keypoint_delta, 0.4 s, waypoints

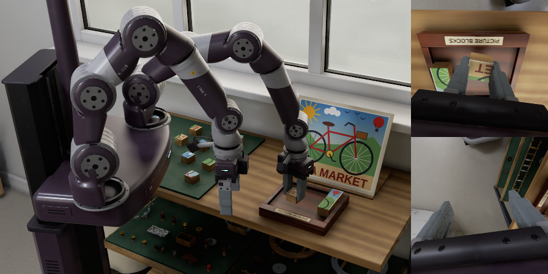R 12 834 1224, 0 100 0, 21 0 98, 94. L 202 996 1471, -2 100 1, -72 -2 69, 35. Base. Camera 1085, -3 48 88, 100 6 0

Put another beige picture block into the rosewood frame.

R500500500 L561505459504500487502499510
